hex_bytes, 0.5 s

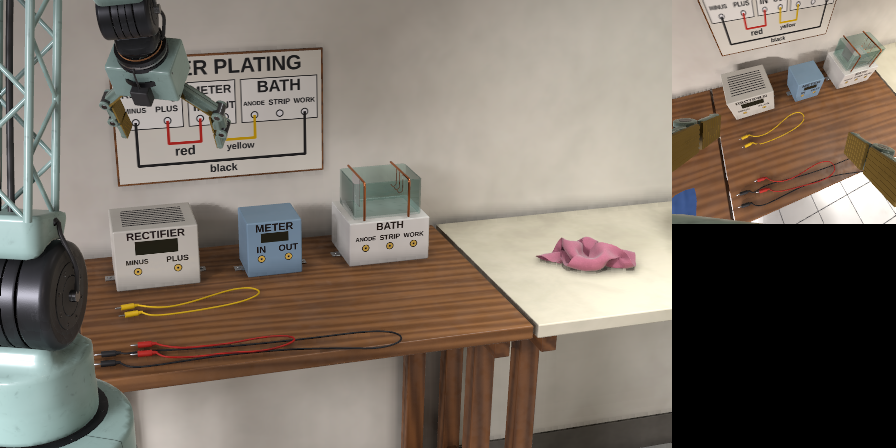R -307 522 1843, 9 79 61, 98 5 -20, 176. Base. Camera 948, 0 35 93, 100 0 0

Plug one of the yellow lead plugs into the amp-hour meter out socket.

6A88139B5800800800000800800800
